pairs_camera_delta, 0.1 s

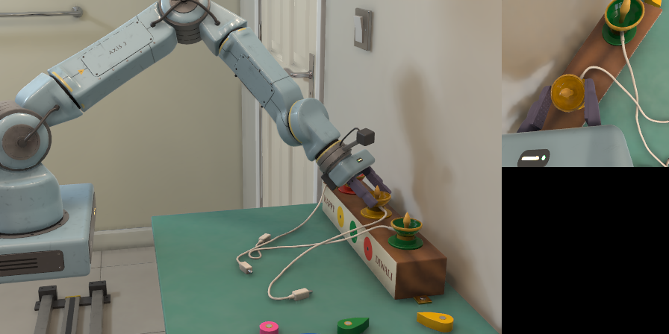R 220 59 1214, 63 74 -22, -58 26 -77, 49. Camera 533, -1 -95 -31

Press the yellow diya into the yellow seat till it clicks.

position x=+0 y=+8 z=+3 rotation rx=+0.0 ry=-0.1 rz=+0.2 grip=-12
